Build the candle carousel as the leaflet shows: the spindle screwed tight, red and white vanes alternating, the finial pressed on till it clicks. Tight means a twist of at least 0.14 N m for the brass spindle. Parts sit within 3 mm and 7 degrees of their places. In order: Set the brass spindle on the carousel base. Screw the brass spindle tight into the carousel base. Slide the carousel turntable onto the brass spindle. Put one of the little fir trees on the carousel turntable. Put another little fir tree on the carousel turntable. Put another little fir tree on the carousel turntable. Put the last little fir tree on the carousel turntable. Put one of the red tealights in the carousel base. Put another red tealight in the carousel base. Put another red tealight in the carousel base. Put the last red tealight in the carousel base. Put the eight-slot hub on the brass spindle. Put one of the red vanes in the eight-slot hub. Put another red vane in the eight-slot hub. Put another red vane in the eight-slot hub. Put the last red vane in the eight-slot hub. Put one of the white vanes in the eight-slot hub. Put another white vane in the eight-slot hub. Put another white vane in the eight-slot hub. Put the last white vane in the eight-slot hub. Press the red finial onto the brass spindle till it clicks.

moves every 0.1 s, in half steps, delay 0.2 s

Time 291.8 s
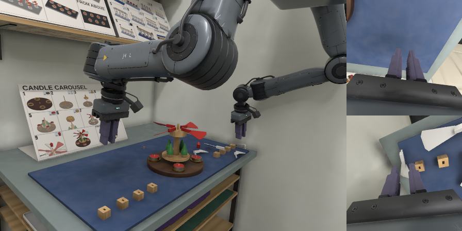C511 R588572514515597518426523437022e647486453 L455556416486598511437500422015e512493344

R506534508
R503518505
hold
hold
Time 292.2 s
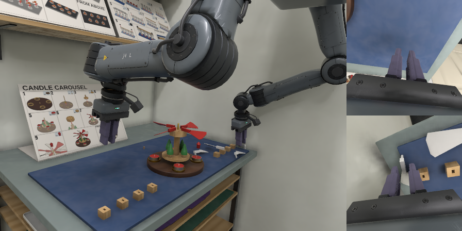C511 R590581516515597518426523437022e645487456 L455556416486598511437500422015e512493344

R500500498500500500478
hold
hold
hold
hold
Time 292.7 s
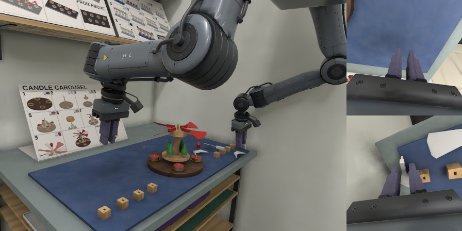C511 R590582516515597518426523437022e645487456 L455556416486598511437500422015e512493344

hold
hold
hold
R500484500
R496466499
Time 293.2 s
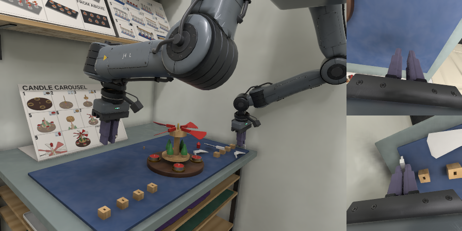C511 R590582516515597518426523437007e645487456 L455556416486598511437500422015e512493344

R480458487500504502500
R457454473501508504500
R431454455504514507500
R413454444506518510500
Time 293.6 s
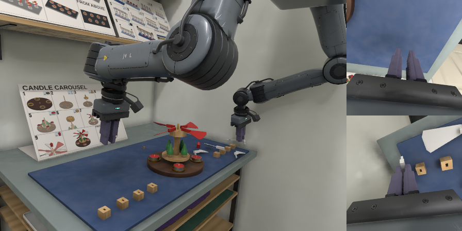C511 R587574514514597518424522439007e646487453 L456556416486598511437500422015e512493344

R406454438505518512500
R402454437505518512500
R402456437503518511500
R404456438503518511500
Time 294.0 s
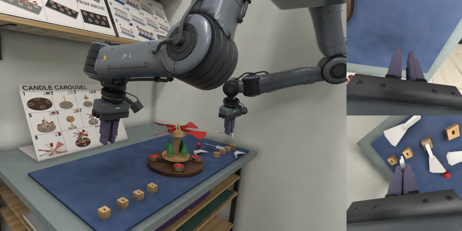C511 R568564501509597521415518450007e645487458 L455556416486598511437500422015e512493344

R404456436503518511500
R404454438505518512500
R402454437503518511500
R402454437503516511500
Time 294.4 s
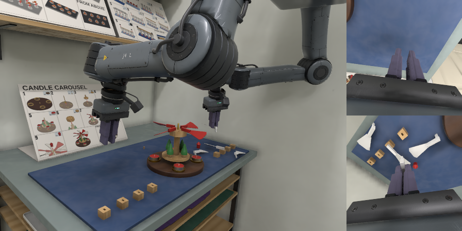C511 R546554487504597524408513463007e635489473 L456556416486598511437500422015e512493344

R402454435503516511500
R404456436505518512500
R406464438503518511500
R413478444504516509500
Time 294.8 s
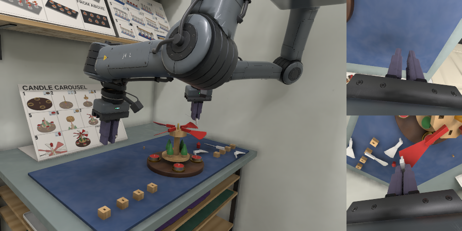C511 R524544474499596528403506477007e614490482 L455556416486598511437500422015e512493344

R441508461502510507500
R472534481501504504500
R493528494500502502500
R500510498
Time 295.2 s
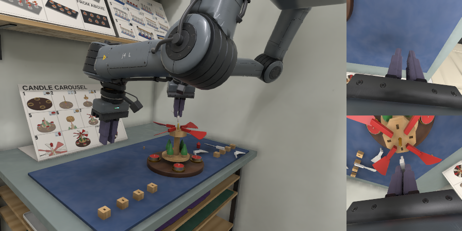C511 R508542464496595531401501487007e594490480 L455556416486598511437500422015e512493344

hold
hold
hold
R502504500
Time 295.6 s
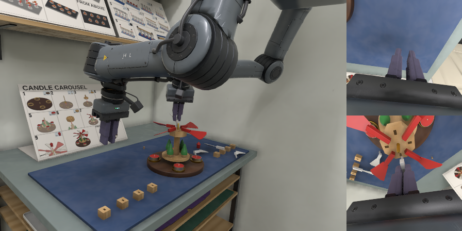C511 R508545463496595530401500487007e593491479 L455556416486598511437500422015e512493344

R504508499498502500500
R504510499
R502510500498500500500
R500510500
R500510500
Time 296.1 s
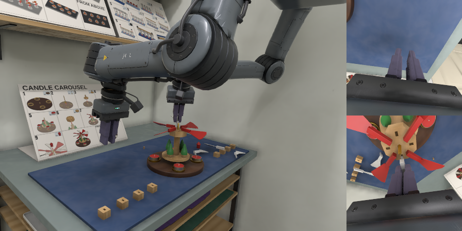C511 R509546463497595530401500488007e594491478 L455556416486598511437500422015e512493344

R500512500
R500512502
R500510500
R500510500
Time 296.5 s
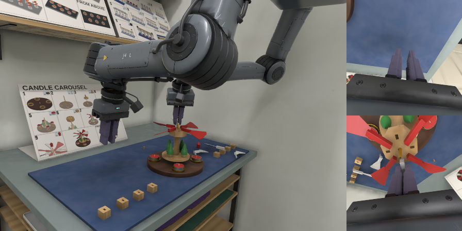C511 R509549463497596529401500488007e595491477 L455556416486598511437500422015e512493344

hold
hold
hold
hold
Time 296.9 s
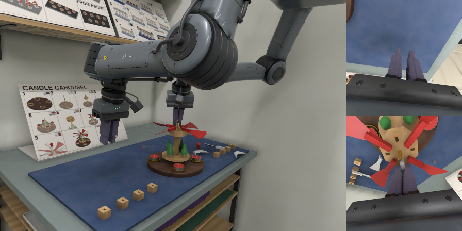C511 R509550463497596529401500488007e595492476 L455556416486598511437500422015e512493344

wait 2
R500496500
R500486500
R500478502498500500500
R499478504494500499500
R500488502
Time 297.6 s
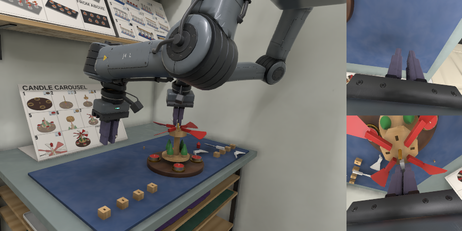C511 R509549463497596529401500488007e595491477 L455556416486598511437500422015e512493344

hold
hold
hold
hold
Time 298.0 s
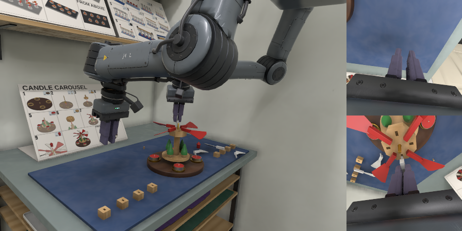C511 R508546463497596527401500488007e595492476 L455556416486598511437500422015e512493344

R500502500504498501500
R500504500
R500508500
R500510500
R500510500
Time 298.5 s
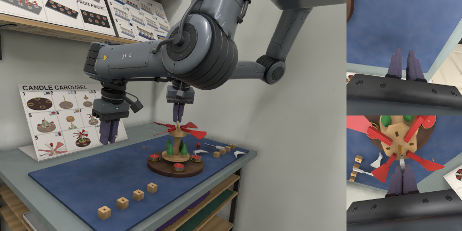C511 R508546463497596528401500487007e595491477 L455556416486598511437500422015e512493344

R500500500
hold
hold
hold
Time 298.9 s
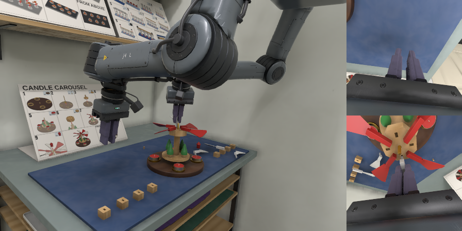C511 R508547463497596528401500487007e595491477 L455556416486598511437500422015e512493344

hold
hold
R500500498
R500496498500498500500
R500492498
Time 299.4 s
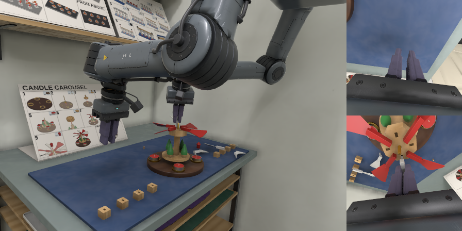C511 R508547463496596528401500487007e595491477 L455556416486598511437500422015e512493344

R500492498
hold
hold
hold
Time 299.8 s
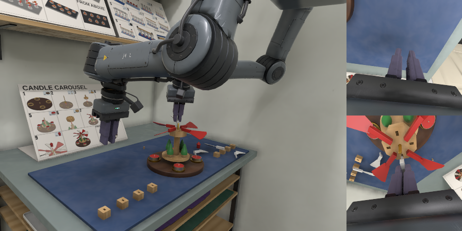C511 R508545463496596528401500486007e595491477 L455556416486598511437500422015e512493344

hold
R499504498502500499500
R500506498
R500508500
R500510500
R500510500
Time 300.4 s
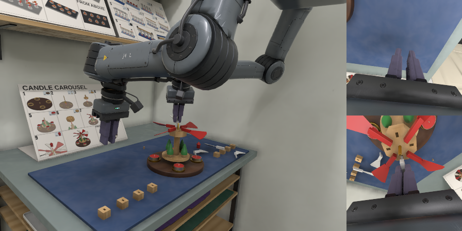C511 R508546463497596529401501486007e594491478 L455556416486598511437500422015e512493344

R500510500
R500510500
R500508500
R500508500
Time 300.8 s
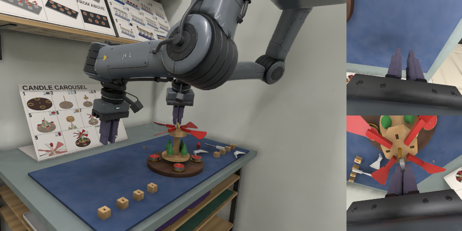C511 R508548463497596529401501486007e594491477 L455556416486598511437500422015e512493344

R500508500
hold
hold
R500500500
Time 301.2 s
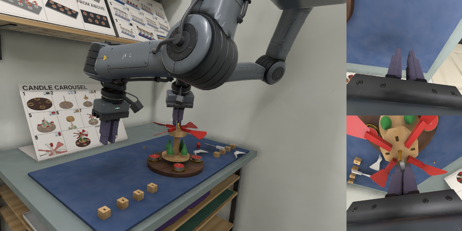C511 R508550463497596529401501486007e594491476 L455556416486598511437500422015e512493344

hold
hold
hold
R500500500500500500510
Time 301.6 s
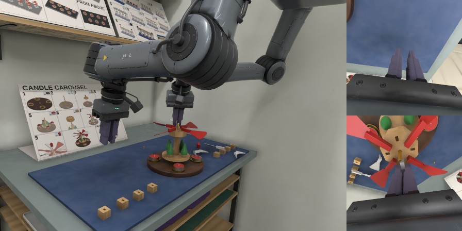C511 R508550463497596529401501486007e594491476 L455556416486598511437500422015e512493344

R500500500500500500506
hold
hold
hold
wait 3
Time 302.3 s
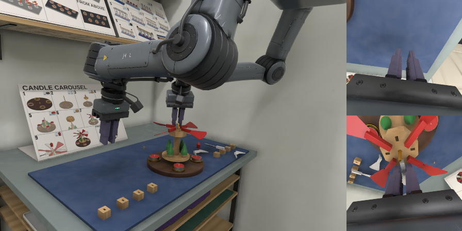C511 R508550463497596529401501486013e594491476 L455556416486598511437500422015e512493344

R500478500
R506458501500502500509
R537466515497512497500
R575488530493522494500
R598512536490528491500
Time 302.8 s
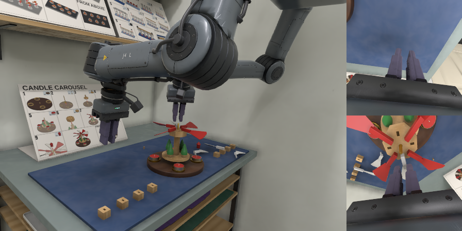C511 R509545463497596529401501487013e594491478 L455556416486598511437500422015e512493344

R602532539490532489500
R604540539490532489500
R604540539490530491500
R604540539492530492500
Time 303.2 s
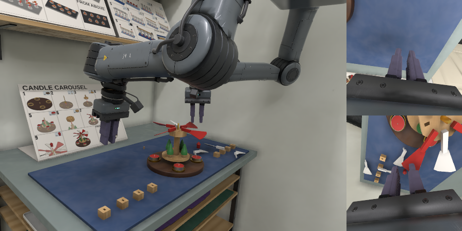C511 R531548471509597521401507510022e610492479 L455556416486598511437500422015e512493344

R602540539492532492500
R602540539490532489500
R600540536490530489500
R587546533492526492500
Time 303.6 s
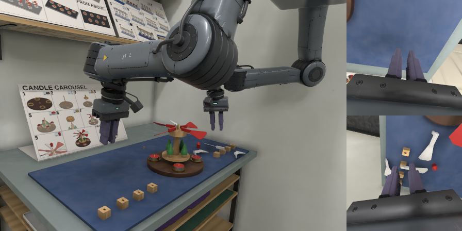C511 R554557480519598509407515533022e629491471 L455556416486598511437500422015e512493344

R572554528495520495500
R546554515497512495500
R521548505499506498500
R504528501
